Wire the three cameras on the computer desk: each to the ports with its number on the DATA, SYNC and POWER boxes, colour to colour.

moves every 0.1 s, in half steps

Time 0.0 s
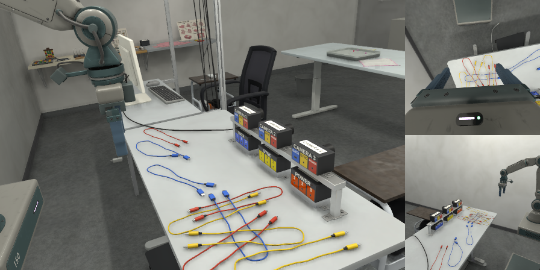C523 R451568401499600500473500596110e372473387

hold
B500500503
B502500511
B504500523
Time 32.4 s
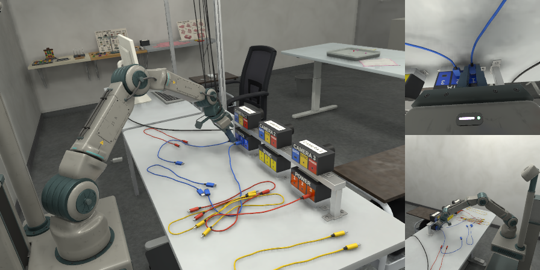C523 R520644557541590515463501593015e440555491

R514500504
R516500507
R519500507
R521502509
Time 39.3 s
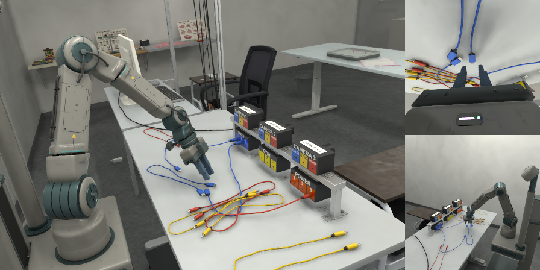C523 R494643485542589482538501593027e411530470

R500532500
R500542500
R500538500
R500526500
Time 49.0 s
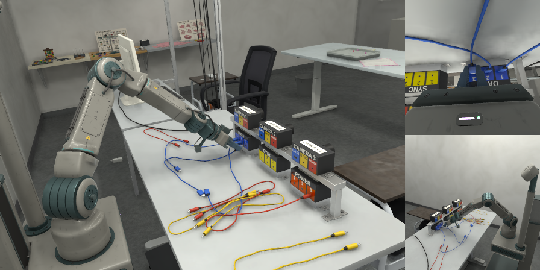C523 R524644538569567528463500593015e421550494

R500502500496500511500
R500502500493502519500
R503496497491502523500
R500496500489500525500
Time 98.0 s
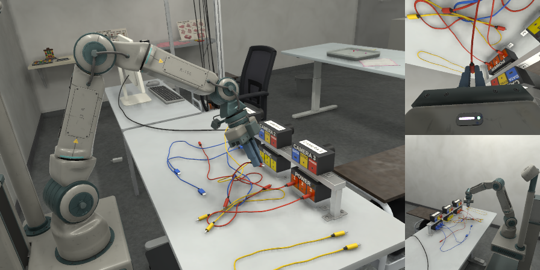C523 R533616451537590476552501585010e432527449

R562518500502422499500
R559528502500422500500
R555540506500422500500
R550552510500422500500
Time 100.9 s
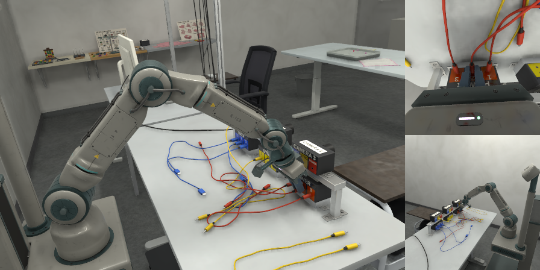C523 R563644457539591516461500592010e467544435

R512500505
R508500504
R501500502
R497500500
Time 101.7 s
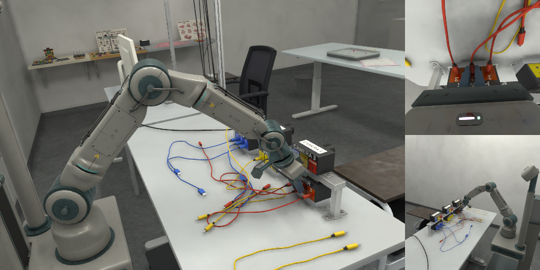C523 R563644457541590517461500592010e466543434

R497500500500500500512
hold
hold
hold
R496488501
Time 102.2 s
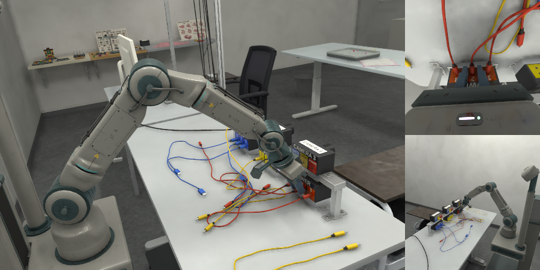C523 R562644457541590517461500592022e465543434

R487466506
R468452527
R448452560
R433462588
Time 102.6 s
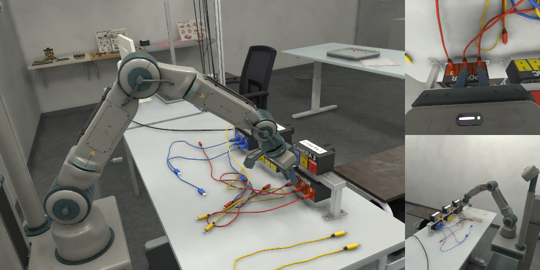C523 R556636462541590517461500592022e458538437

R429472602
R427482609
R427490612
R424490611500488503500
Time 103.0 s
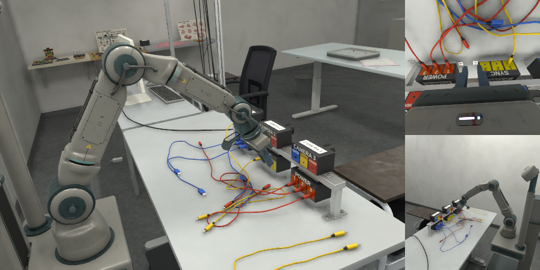C523 R542632484541590517461501592022e447533448

R424488611500468503500
R424484611498448501500
R421480614498432501500
R418476614500424503500
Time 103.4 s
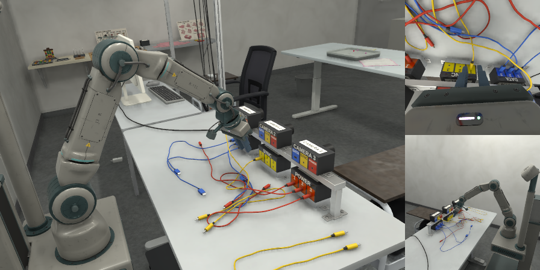C523 R528629504534590526439501579022e443531449

R419468608500422503500
R419472608498422501500
R418484611498422501500
R421502614498422501500
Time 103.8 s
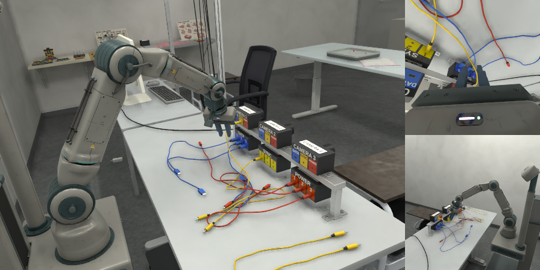C523 R509624530512591539404500529022e446533449

R425514613498424501500
R430526612498436501500
R431534611498454501500
R434542608500474500500
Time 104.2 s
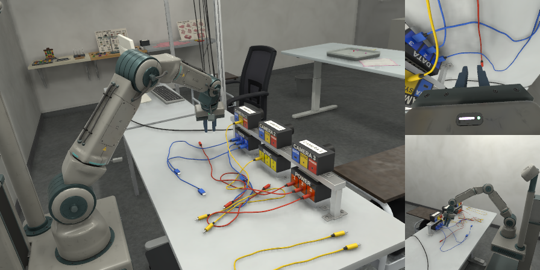C523 R494628553493592539401499484022e455542460

R440548606500488500500
R453552587
R468556558
R485546529503502500500
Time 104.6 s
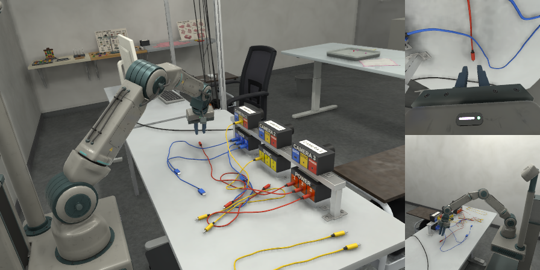C523 R484639571491592538402499478022e456551474

R495530510
R498514501
R500506500
hold
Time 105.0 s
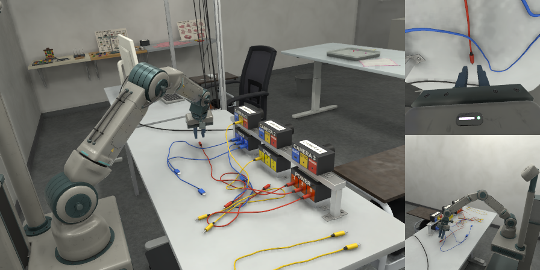C523 R483643572491592539402499479022e456553476

hold
hold
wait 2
R500516500
R498532501
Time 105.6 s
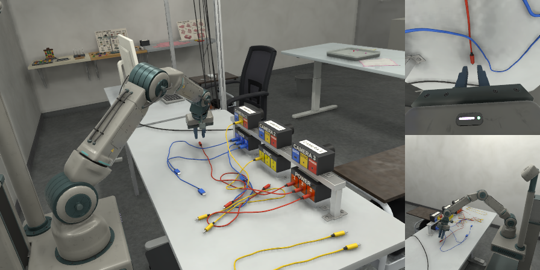C523 R484644572491591539402499479022e457554476

R498542501
R500538500
R500526500
R500512500
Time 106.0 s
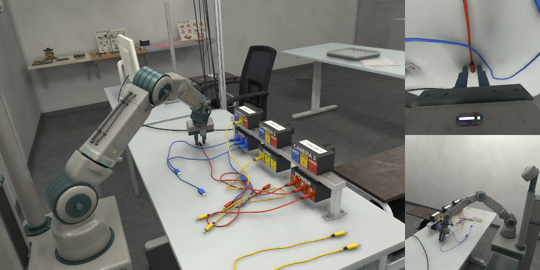C523 R483652573491592539402499479022e458557478

hold
hold
R500500500500502500478
hold
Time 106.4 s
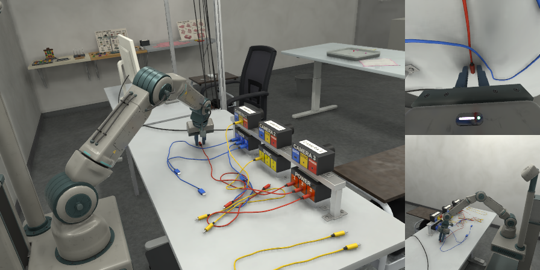C523 R483652573491592539402499479011e458557478

hold
hold
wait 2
R502476499
R506448498500502500500
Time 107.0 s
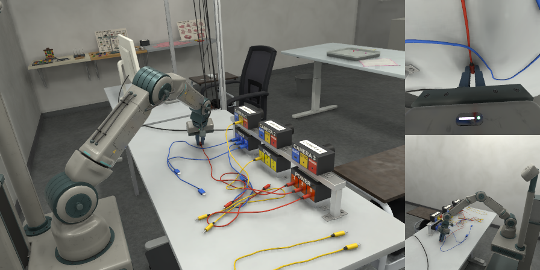C523 R483652573491592539402499480010e458556478

R523416493500512500500
R539400488500528500500
R554398483500550500500
R561406482500568500500
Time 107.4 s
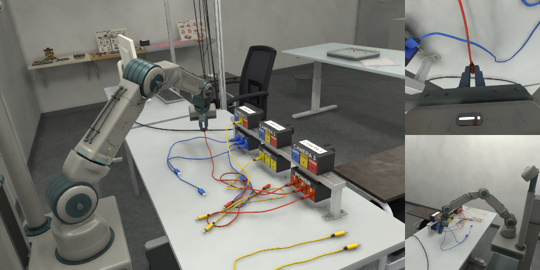C523 R491632570499592540400499499010e452548474

R568416479500576500500
R572420473500578500500
R569424460500580500500
R565430450499580498500
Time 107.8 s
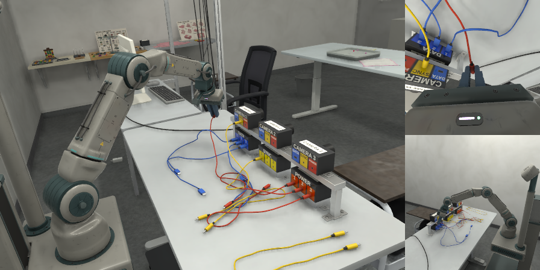C523 R505616565520592535414499551010e443543474

R563450431499578498500
R560476416500576500500
R559510406500566500500
R555534407500552500500
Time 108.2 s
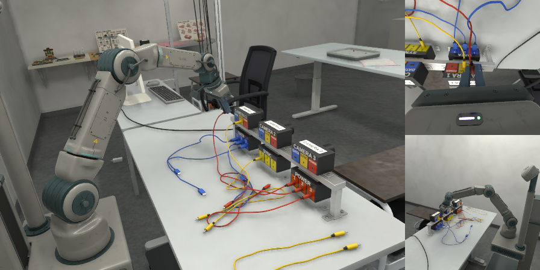C523 R517610549535591519452500588010e438539473

R544552428498530501500
R529552454
R514540480
R506524495
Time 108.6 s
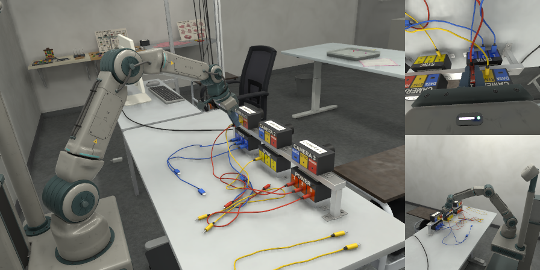C523 R524620538537592514464500593010e440540472

R503510500
R504504502
hold
hold
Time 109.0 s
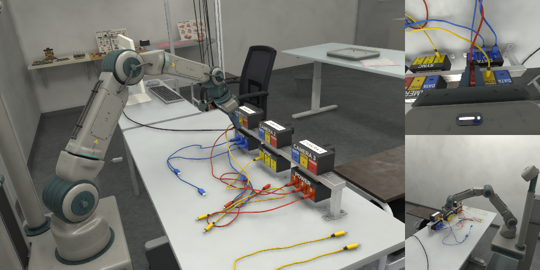C523 R525621538537592514463500593010e441540473

R500500500
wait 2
R507500502
R514500507502502499500
R516502507
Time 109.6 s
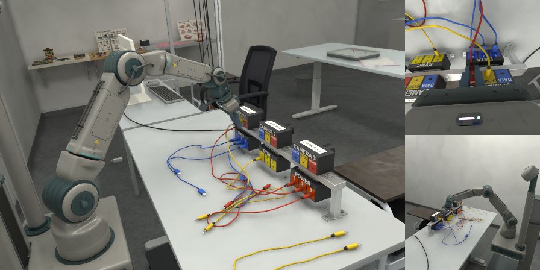C523 R526621539538592514464500593010e442541474

R512500505
R511500504
R511500504
R512498505
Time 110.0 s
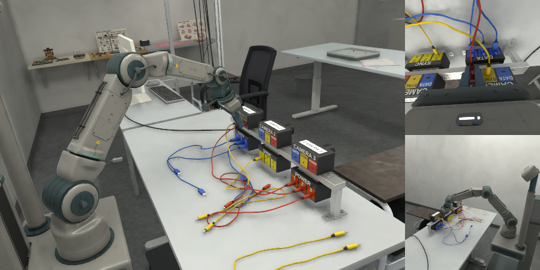C523 R528621540537592514464500593010e443543475

R515498506
R518500509
R521500509
R525500511
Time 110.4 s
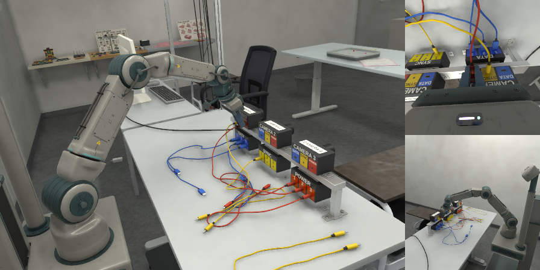C523 R529621540536592513465500594010e445544475

R527502511
hold
hold
R515500506
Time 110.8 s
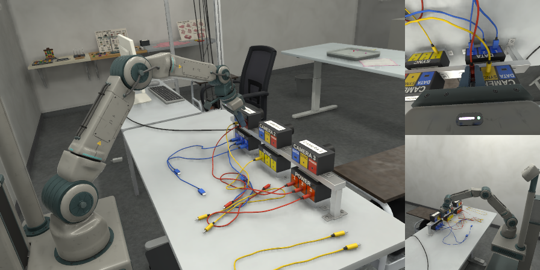C523 R530621540536592513465500593010e446545476

R510500502
R503500500
R499500498
R499500498
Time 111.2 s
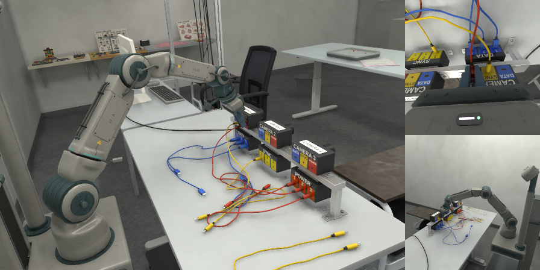C523 R530621540537592514464500593010e444544475

R499500498
hold
hold
R499500498500500500512
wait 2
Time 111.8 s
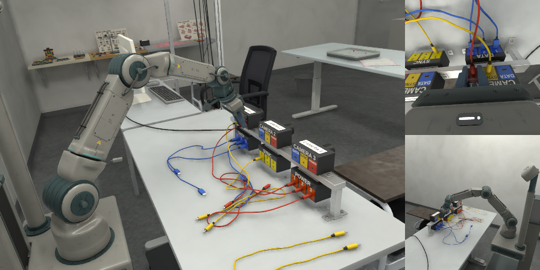C523 R530621540538592515464500593022e444544475

hold
R496486495
R491464489
R482446466500504500500
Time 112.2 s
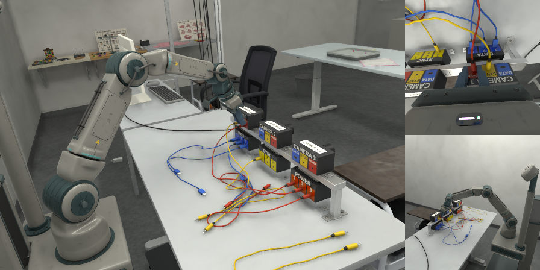C523 R529618539538592515464500593022e443542474

R473444431500514500500
R470454402500532500500
R470468387499554498500
R474486389497570500500
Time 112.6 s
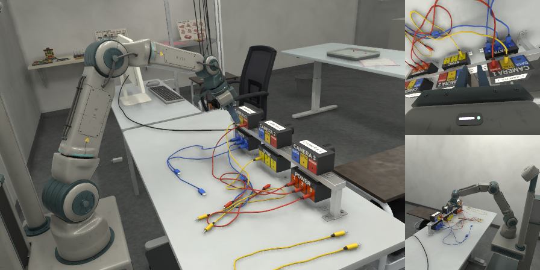C523 R522608519541591504491500600022e433532465

R473496394499576498500
R474504401500578500500e463488500
R474510404499580498500
R472516405497580500500
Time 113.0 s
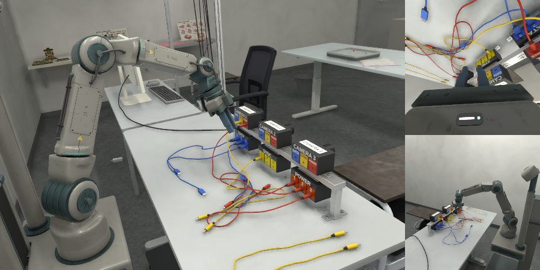C523 R517609499538591481545500590022e425529463

R472522405497580500500
R471526407499578498500
R470532412497578500500
R469532414498578501500
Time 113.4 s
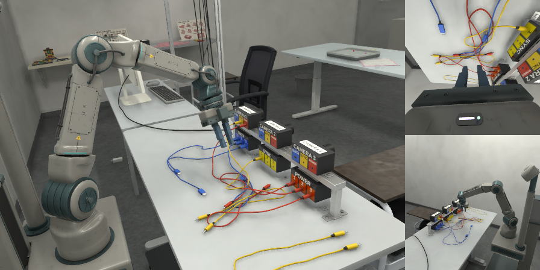C523 R510615480522590463585501552022e424529464

R470534415498578501500
R467534415497578500500
R469532416497578500500
R467532418497578500500
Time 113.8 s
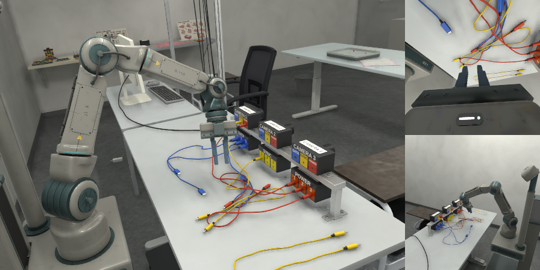C523 R504621465502590455600501506022e427531467

R467532418498578501500
R466534416498578501500
R466534411498576501500
R467540405500566500500
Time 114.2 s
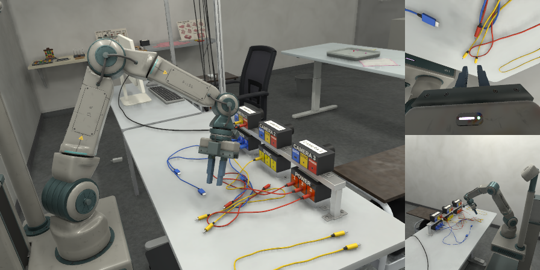C523 R496628445475589461585501447022e433533467

R467550399500550500500
R472556414500530500500
R482558442498512501500
R491548471
